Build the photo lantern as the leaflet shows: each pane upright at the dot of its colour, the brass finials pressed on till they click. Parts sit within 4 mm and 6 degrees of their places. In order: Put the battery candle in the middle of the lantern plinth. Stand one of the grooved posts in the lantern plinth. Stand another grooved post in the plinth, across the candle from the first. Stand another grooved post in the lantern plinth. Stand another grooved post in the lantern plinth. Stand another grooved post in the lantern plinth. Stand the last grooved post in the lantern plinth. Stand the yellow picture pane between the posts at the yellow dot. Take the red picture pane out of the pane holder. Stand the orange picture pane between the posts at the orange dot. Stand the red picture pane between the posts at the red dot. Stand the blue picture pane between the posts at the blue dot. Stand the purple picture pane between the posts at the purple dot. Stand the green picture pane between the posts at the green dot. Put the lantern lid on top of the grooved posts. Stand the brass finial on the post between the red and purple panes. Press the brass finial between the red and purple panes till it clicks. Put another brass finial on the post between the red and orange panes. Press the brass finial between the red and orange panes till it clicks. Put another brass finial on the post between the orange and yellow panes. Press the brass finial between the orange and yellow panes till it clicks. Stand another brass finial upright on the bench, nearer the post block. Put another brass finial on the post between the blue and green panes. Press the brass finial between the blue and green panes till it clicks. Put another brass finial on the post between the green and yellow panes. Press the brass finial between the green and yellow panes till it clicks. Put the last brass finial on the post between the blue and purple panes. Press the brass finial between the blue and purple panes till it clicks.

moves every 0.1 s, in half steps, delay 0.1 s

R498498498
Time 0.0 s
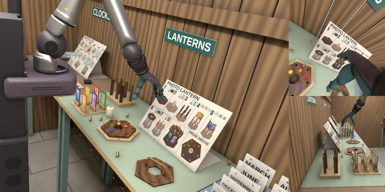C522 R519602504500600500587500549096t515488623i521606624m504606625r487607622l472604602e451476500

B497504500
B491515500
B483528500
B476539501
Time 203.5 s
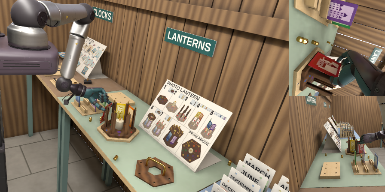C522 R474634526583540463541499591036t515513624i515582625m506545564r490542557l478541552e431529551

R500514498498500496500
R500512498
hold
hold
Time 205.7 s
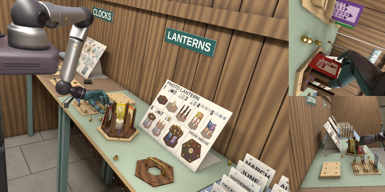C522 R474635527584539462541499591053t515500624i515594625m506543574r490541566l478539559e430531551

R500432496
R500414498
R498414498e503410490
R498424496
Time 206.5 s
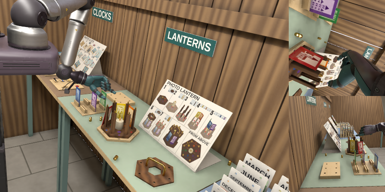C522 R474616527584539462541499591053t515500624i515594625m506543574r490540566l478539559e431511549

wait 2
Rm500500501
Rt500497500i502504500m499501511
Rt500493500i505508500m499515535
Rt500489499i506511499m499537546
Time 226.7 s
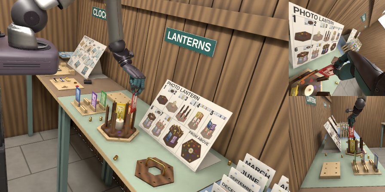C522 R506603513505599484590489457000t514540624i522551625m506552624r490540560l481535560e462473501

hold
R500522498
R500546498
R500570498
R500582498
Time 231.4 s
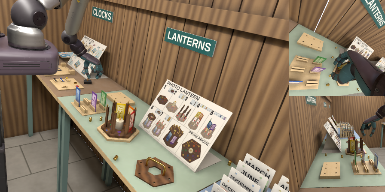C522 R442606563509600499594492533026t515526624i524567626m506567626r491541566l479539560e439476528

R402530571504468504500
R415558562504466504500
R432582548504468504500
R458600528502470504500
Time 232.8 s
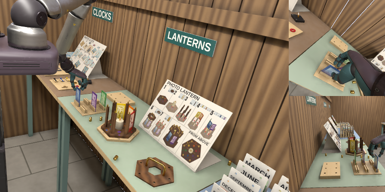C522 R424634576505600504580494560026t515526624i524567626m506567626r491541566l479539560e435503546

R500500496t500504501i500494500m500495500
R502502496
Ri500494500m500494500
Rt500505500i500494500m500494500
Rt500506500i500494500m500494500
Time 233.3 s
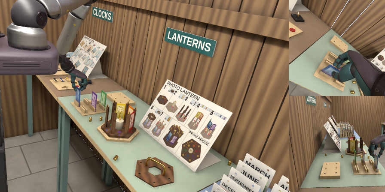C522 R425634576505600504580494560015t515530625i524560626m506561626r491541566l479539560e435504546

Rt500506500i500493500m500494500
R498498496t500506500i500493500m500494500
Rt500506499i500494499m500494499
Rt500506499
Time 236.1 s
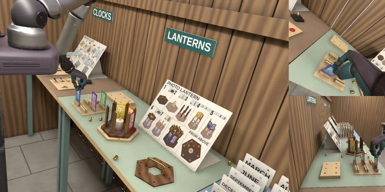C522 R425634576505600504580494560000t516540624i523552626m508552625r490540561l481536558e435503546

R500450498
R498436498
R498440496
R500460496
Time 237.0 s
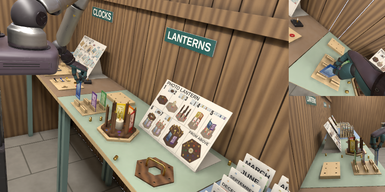C522 R425623575505600503580494560000t516540624i523552626m508552625r490540561l481536558e435492541

R552458433
R566450416
R574448405
R577448400
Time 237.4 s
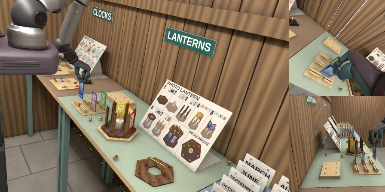C522 R436615563505600504580494560000t516540624i523552626m508552625r490540561l481536558e441483532

R577450400e549442417
R577450400
R577448400502500500500
R577448400
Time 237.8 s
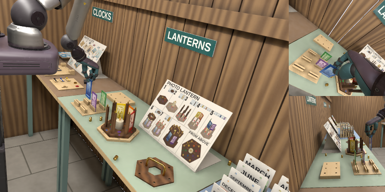C522 R449606546505600504580494560000t516540624i523552626m508552625r490540561l481536558e449472517

R575446401
R573442403
R574436407
R572430411
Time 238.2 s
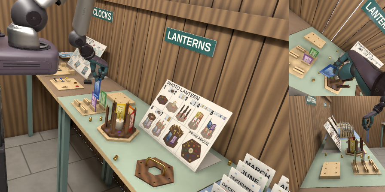C522 R463596530505600505580493560000t516540624i523552626m508552625r490540561l481536558e450461496

R572426413
R570430415
R565458420500500498500
R556494431
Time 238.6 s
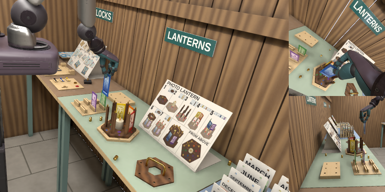C522 R475585516505600505580493560000t516540624i523552626m508552625r490540561l481536558e441450476

R540544452
R524580474
R509588489
R502574496
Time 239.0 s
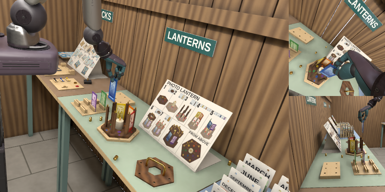C522 R480594510505600505580493560000t516540624i523552626m508552625r490540561l481536558e456459474

R498544496
hold
hold
hold
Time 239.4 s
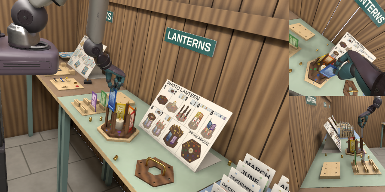C522 R480601509506600505580493560000t516540624i523552626m508552625r490540561l481536558e463465476

hold
hold
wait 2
R498498500502500500500
hold
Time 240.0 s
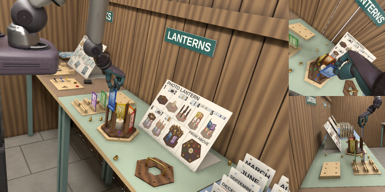C522 R480601509506600505580492560000t516540624i523552626m508552625r490540561l481536558e463465476

hold
hold
R500500500
R500502502500498500500
hold
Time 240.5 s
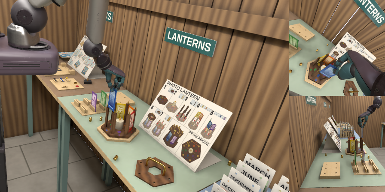C522 R480601510506600506580492560000t516540624i523552626m508552625r490540561l481536558e463465476

R498502500
R498502498
R498504498
R498504498
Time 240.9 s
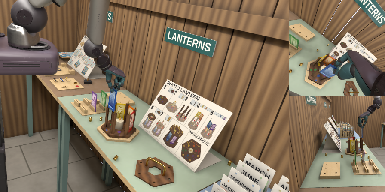C522 R481602510506600506579492561000t516540624i523552626m508552625r490540561l481536558e464466476

R498506498
R498508498
R498508498
hold
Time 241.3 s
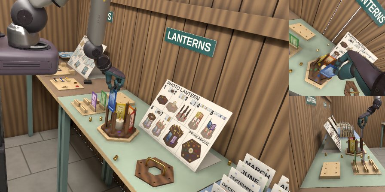C522 R480603510505600506579492561000t516540624i523552626m508552625r490540561l481536558e465467476

hold
hold
R498522498
R498548498e549556504
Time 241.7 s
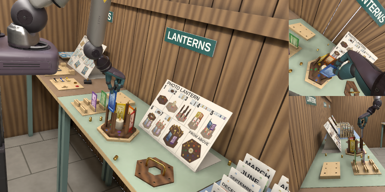C522 R480605510506600506579492561000t516540624i523552626m508552625r490540561l481536558e466469476

R498572498
R498580498502500498500
R498586496
R496586496
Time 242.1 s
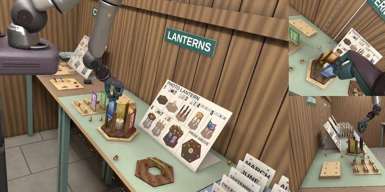C522 R480620510506600506579491561000t516540624i523552626m508552625r490540561l481536558e478484478

R498578496
R498564498
R498540498
hold
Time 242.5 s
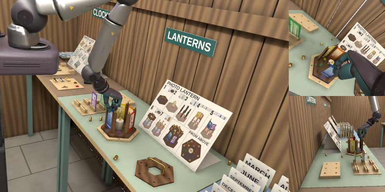C522 R480630510506600506579491561000t516540624i523552626m508552625r490540561l481536558e485498480

hold
hold
Rt502521491i498490496m497490495l500499501
Rt500507498i499497499m499497499l500500501
Rt500499500i500501500m500501500l500501500
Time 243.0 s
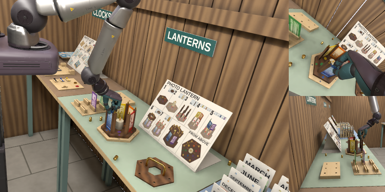C522 R480630510507600506579491561000t516539624i524552626m508552625r490540561l480535559e485498480

Rt500497500i500503500m501503500l500501499
Rt500495500i500507501m501505500
Rt500485499i499517499m501516499r500500502l500501501
Rt500488500i500516500m499514500r500501503l500502501
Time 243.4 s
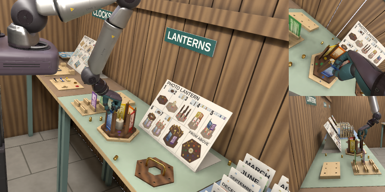C522 R480630510506600506579491561019t515529624i523563626m509563625r490541561l479536559e485499480

Rt500493500i500508499m498509500r500501503l500502502
Rr500500502l500501500
Rt500501500i500498499r500500502l500501500
Rl500501500
Rm499499500r500500502
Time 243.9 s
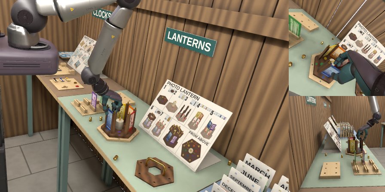C522 R480630510506600506579491561027t515526624i524567625m507568625r490541565l479538560e485499480

R498494500r500499501
R498472500r500499501
R495448507
R484428528
R469422555
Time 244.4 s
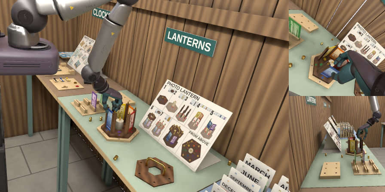C522 R480625510506600506579491561026t515526624i524567625m506567625r490540566l479539560e481491481

R455430580498500500500
R447442597
R442454606
R438460608498500502500
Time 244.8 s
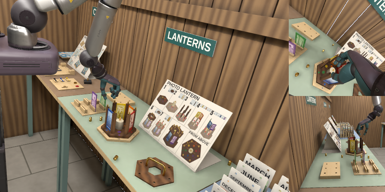C522 R472612527506600505579492561026t515526624i524567625m506567625r490540566l479539560e471479494

R438462608
R440462608e426464571
R438468610500502500500e430474567
R438480610
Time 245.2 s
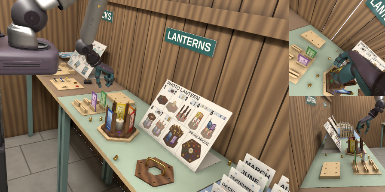C522 R461606546506600505579493560026t515526624i524567625m506567625r490540566l479539560e458473508

R440502608
R445528600
R457564576498500502500
R471592551
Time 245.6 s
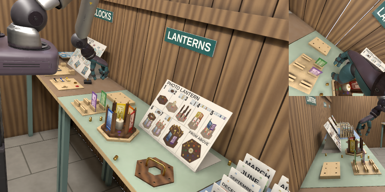C522 R452610564505600504580493560026t515526624i524567625m506567625r490540566l479539560e451478521

R486606523
R493606507
R498590498
R498572496
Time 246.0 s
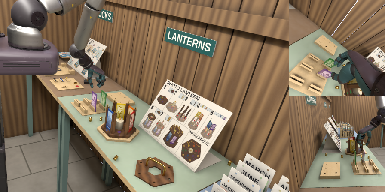C522 R450628567505600503580494560026t515526624i524567625m506567625r490540566l479539560e454496531

R498542496
hold
R500504496
hold
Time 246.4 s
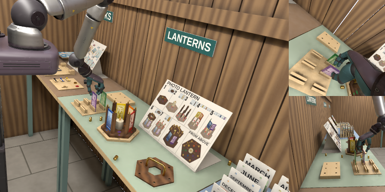C522 R450634567505600504580494560026t515526624i524567625m506567625r490540566l479539560e455502533

hold
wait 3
R502498496
hold
hold
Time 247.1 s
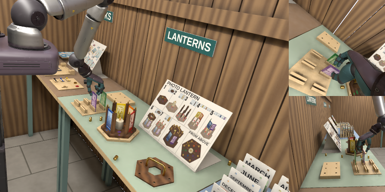C522 R450634567505600504580494560026t515526624i524567625m506567625r490540566l479539560e455502533

R500498498
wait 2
R500500496t500504500i500496500m500495500
hold
Rt500504500i500496500m500495500
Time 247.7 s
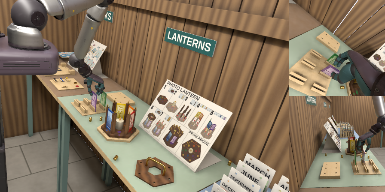C522 R450634567505600504580494560019t515529624i524564625m506563625r490540566l479539560e455502533

R500500496t500504500i500496500m500495500
Ri500496500m500495500
Rt499503500i500496500m500495500
Rt499504500i500495500m500495500
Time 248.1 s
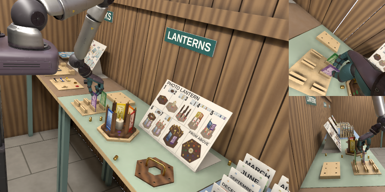C522 R450634567505600504580494560011t515532624i524560625m506558625r490540566l479539560e455502533

Ri500495500m500495500
Rt500504500i500495500m500495500
Rt500504500i500495500m500496500
Rt500504500i500495500
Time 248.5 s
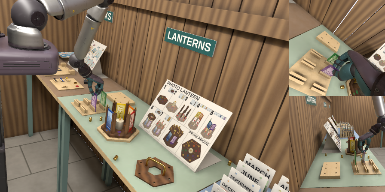C522 R450634567505600504580494560001t515537625i524553626m506552626r490540566l479539560e455502533

Rt501504498i499498499m500497498
Rt502515494i498494497m499493495r500500498l500501498
Rt503524489i497490495m499488493r500500497l501500497
Rt503526489i498489495m499487493l501500497
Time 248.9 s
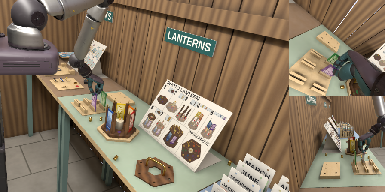C522 R450634567505600504580494560000t515539623i523552625m507551625r490540564l479539558e455502533

Rt503525489i498489495r500500497l501501497
Rl502498501
Rl502498501
hold
Rl502498502
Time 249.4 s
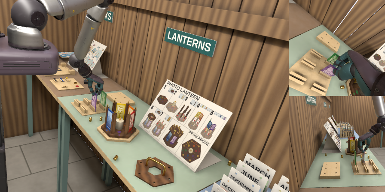C522 R450634567505600504580494560000t515539624i524551625m504551625r490540562l481535559e455502533

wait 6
R500476498
R500452498e496456482
R500420498e491426469
R500406496
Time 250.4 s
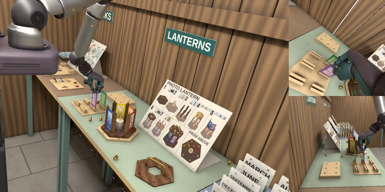C522 R450625567505600504580494560000t515539624i524552625m504551625r490540562l481535559e455496531

R498410496
R498430496
R498458498
hold
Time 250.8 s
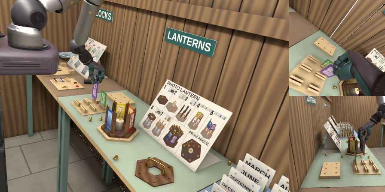C522 R450615567505600504580494560000t515539624i524552625m504551625r490540562l481535559e451483525

hold
hold
R508490481504494496500
R519480464507486489500
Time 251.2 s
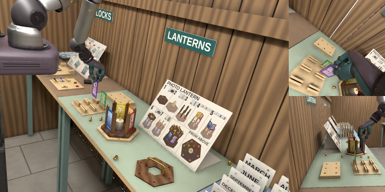C522 R450614567505600504579493560000t515539624i524552625m504551625r490540562l481535559e451482524

R533468443513478485500
R542460432518472480500
R547456421520468480500
R549452417520466482500
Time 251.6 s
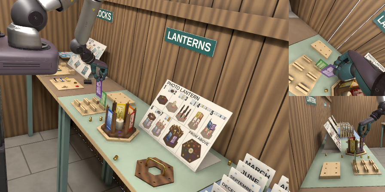C522 R459607555516597516566478572000t515539624i524552625m504551625r490540562l481535559e457479516

R550450413521464486500
R554448411519462488500
R558446406517460490500
R561444404513458493500
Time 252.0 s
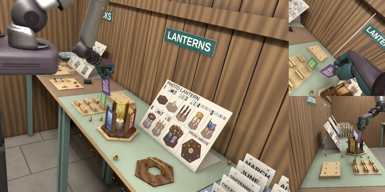C522 R468599543518594529549466580000t515539624i524552625m504551625r490540562l481535559e465474497

R561442402508458497500
R565442402502456500500
R565444400494456503500
R567450401486458503500
